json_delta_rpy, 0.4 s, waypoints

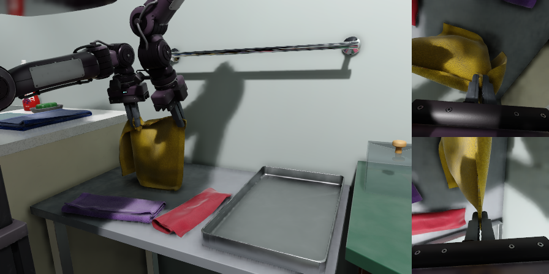R 481 22 934, 42 -5 -91, 91 2 42, 3. L 483 190 921, 19 0 -98, -28 96 -5, 5. Base. Camera -257 -432 1104, 86 44 -25, 44 -90 -4

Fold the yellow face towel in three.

{"right": {"position": {"x": 30.3, "y": -0.1, "z": -29.3}, "rotation": {"roll": 0.1, "pitch": 2.8, "yaw": -0.2}, "grip": 0.04}, "left": {"position": {"x": 31.8, "y": 0.4, "z": -28.4}, "rotation": {"roll": 0.0, "pitch": 5.2, "yaw": -0.9}, "grip": 0.04}, "base": {"forward": 0.1, "left": 0.0, "turn_left": 0.0}}
